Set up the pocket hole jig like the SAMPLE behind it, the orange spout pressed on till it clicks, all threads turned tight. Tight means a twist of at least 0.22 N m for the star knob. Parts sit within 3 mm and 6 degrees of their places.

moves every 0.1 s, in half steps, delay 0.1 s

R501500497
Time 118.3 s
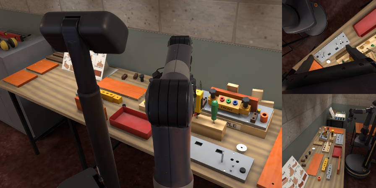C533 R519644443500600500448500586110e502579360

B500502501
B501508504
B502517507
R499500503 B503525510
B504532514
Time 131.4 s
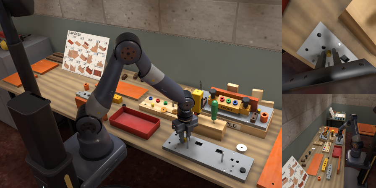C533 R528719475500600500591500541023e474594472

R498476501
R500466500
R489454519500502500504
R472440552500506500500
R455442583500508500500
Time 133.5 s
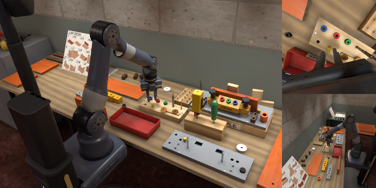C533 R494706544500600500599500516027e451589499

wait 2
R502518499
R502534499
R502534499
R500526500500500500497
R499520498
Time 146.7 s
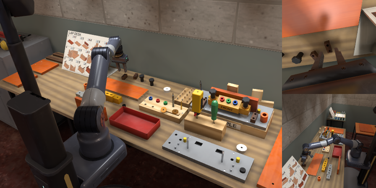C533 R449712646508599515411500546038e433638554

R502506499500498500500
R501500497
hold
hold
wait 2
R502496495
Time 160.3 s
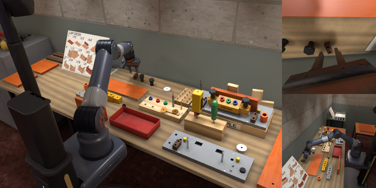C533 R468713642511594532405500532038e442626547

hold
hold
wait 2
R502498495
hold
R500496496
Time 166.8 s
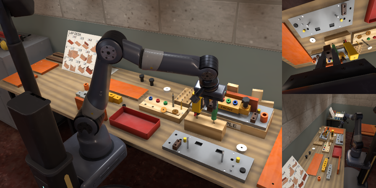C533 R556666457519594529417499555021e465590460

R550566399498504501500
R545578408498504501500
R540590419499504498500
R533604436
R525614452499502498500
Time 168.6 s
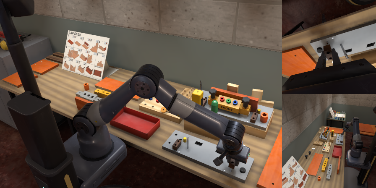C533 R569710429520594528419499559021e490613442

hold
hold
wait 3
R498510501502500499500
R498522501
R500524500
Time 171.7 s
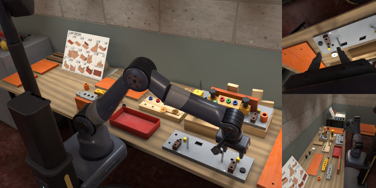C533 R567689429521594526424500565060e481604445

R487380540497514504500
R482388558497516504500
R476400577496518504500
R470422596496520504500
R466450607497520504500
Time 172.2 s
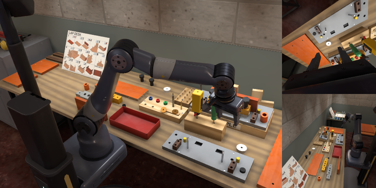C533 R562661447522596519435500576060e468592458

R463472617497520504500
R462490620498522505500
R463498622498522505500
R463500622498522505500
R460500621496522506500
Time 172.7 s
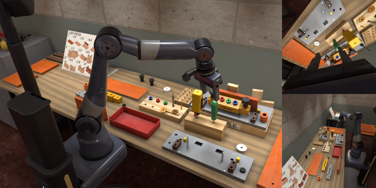C533 R553658480521597511452500588060e457586471

R460500621496524506500
R463500622498524505500
R461500623499524507500
R461500623499524507500
R463498622501524506500
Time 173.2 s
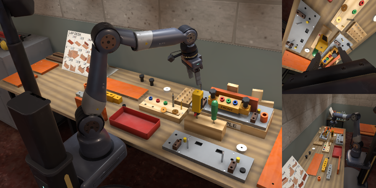C533 R543658514517598504473501596060e455586482

R460500621501524506500
R460500621501524506500
R463500622501524506500
R463500622501524506500
R461500623501522506500
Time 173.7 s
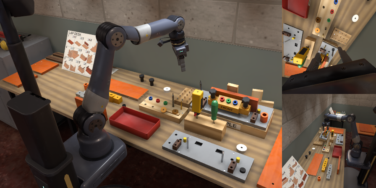C533 R533658548512599500496500600060e459591497

R461502623501522506500
R463516617501522506500
R463538613501520506500
R468562601503520505500
R472586586503518505500
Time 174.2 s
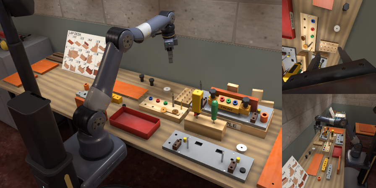C533 R523666581506600498516501599060e464604517

R480604566503518505500
R486614547503516505500
R489622532502516504500
R490626521502514504500
R495614512504512503500
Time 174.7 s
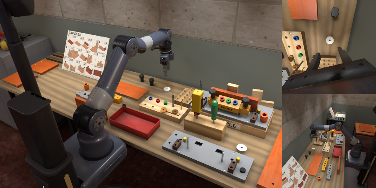C533 R519699594501600498532501595060e468618529

R498592505503508501500
R498568501501506502500
R499544498
R501522497
hold
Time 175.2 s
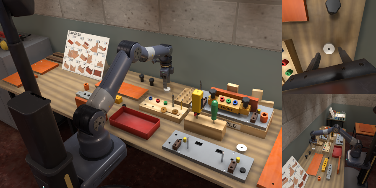C533 R519716595500600499536501593060e471625533

hold
hold
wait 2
R500498496
hold
hold
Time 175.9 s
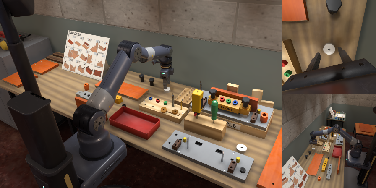C533 R519716594500600499536501593060e471624532

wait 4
R500516500
R500532500503500501500
R500530500
R499520498500500500493
R499516498500500500500
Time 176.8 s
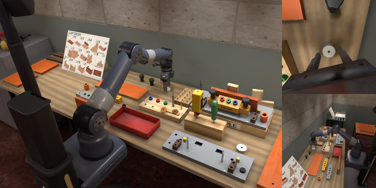C533 R519721595500600500536500593060e472627534

R499512498
R501508497
R499504498
R499502498
hold
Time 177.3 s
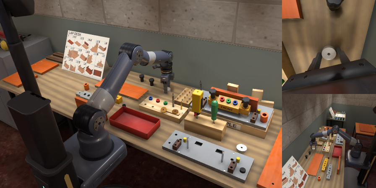C533 R519724595500600500536500593053e472628534

hold
R499498498500500500485
hold
hold
hold
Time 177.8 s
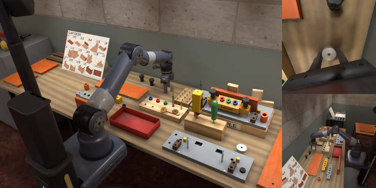C533 R519724595500600500536500593042e472628534

R501498497500500500494
hold
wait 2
R500486500
R499470498
R499438494
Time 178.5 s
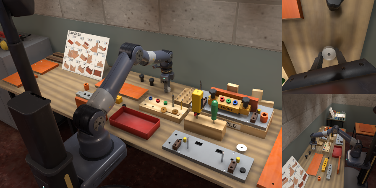C533 R519722595500600500536500593041e472627533

R501408484502502499500
R503390465500504500500
R504388446500506500500
R507398425500506500500
R507414407500506500500
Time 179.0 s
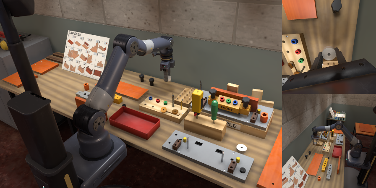C533 R520694583500600501540499592041e467609521

R510430392498506501500
R511446385498506501500
R511462380498506501500
R510470374500508500500
R510480374500508500500
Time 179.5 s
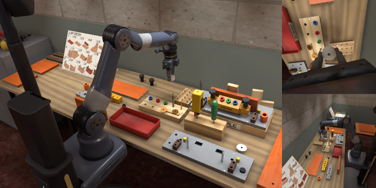C533 R522681552500600501545499589041e461593500

R511486371498508501500
R511494371498508501500
R511498371497506499500
R513502370499506498500
R512504373500508500500
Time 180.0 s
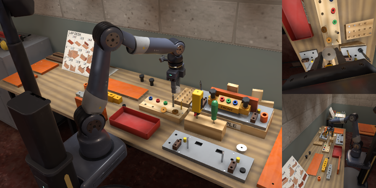C533 R525679520500600501551499586041e455587486

R512506373498508501500
R512510373497506499500
R512516373497506499500
R512522373498506501500
R514532377500504500500
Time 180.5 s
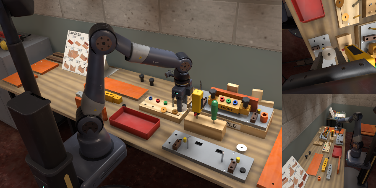C533 R527683482500600501557500582041e453584473

R513544388499504498500
R509556419497504499500
R505558453
R504548478
R502530495
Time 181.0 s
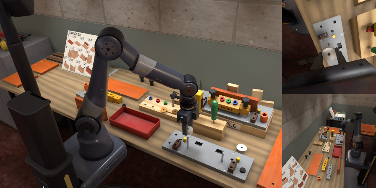C533 R529696463500600500559500581041e461587467

R500516500
hold
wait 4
R499500503
hold
hold
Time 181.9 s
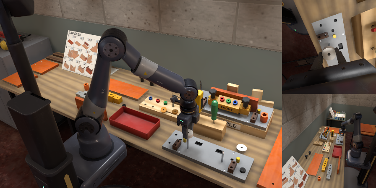C533 R529699463500600500559500581041e462588467

hold
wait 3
R500508500
R498518501501500502500
R498524501
R500528500
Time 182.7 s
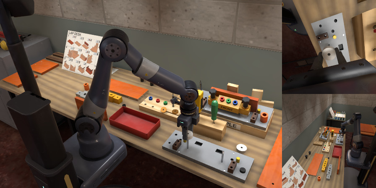C533 R529702463499600501559500581041e464589467

R500540500
R500552500
R500552500
R500546500
R497536499
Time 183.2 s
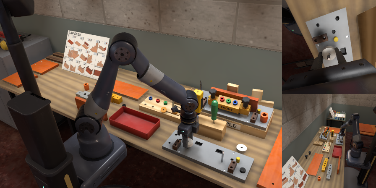C533 R529715463499600501559500581041e472593467

R497524499
R500516500
R500510500
hold
hold
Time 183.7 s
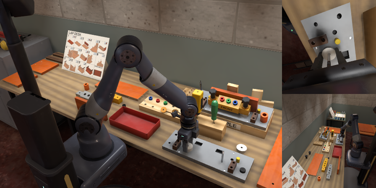C533 R529719463499600501559500581041e475595466

hold
hold
hold
R500500500500500500511
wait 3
R498488501
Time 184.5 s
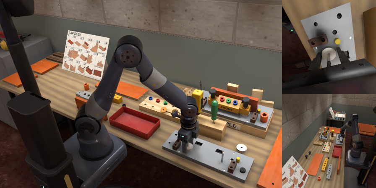C533 R529719463499600501559500581052e475595466

R498466501
R500434500
R499404498
R479414520500500500496
R444452557
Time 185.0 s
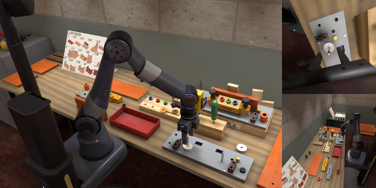C533 R528701464500600501559500581051e463588468

R420484585
R415496590
R414498592
R414500592
R414500592
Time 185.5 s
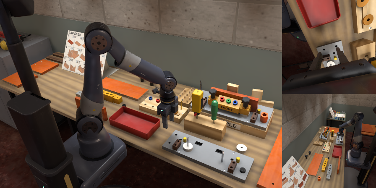C533 R506699489500600500559500581048e446582475

R414500591
R415500590
R416500592
R414500592
R413500593
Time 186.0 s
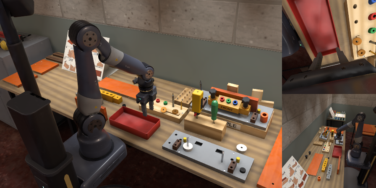C533 R483699514500600500559500581048e435580478

R414500592
R414500592
R414500592
R416500592
R416500592
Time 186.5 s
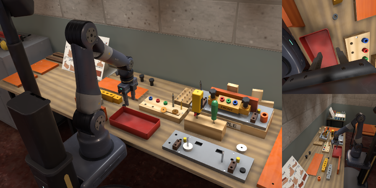C533 R460699540500600500559500581048e432581485

R413502593
R413502593
R414502592
R416502592
R416502592501502502500
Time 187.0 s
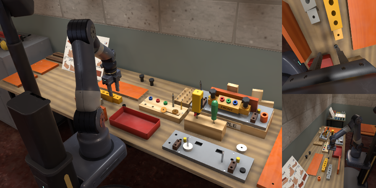C533 R437699565500600500559500581048e428585501

R416504592
R416504592
R414504592
R414506592
R414508592
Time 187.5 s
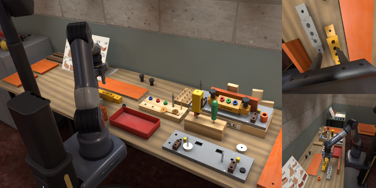C533 R414700591500600500559500580048e419595520

R415508590
R417510589
R419514588
R429520576
R442524563
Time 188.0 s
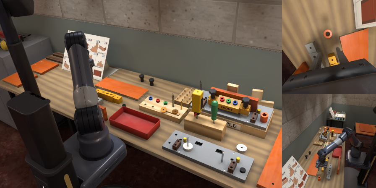C533 R392704615500600499559500580048e408613538

R463524539
R484524517
R497516504
R500506500
hold
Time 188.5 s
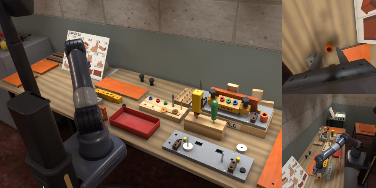C533 R387709621500600500559500580048e405621543

hold
R501498497
hold
R502498495
hold
R501496497
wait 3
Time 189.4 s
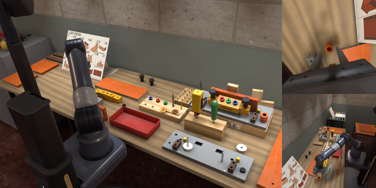C533 R387709620500600500559500580048e405620543

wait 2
R502518499
R503536501500498500500
R502544499
R502540499500500500493
R501532497
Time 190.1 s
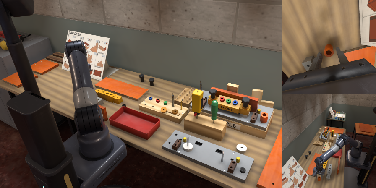C533 R388718621500600500559500581045e405624545

R501524497
R499514498
R499508498
hold
hold
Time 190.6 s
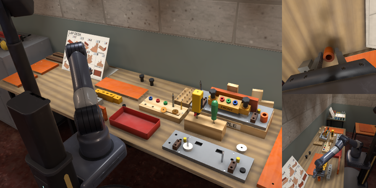C533 R387722621500600500559500581041e405626546

R502498499502500499480
hold
R501498497
hold
hold
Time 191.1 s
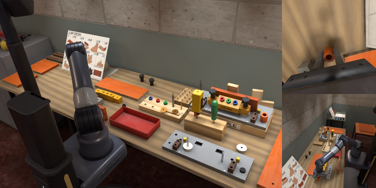C533 R388722621500600500559499581031e405626546

hold
R501486497
R503470496
R509438491
R519412479
R541404457
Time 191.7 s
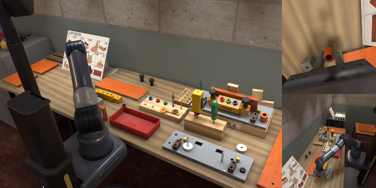C533 R389713620500600501559499581031e406618542

R562414437498500501500
R578436423
R586452414
R591468409
R590480408
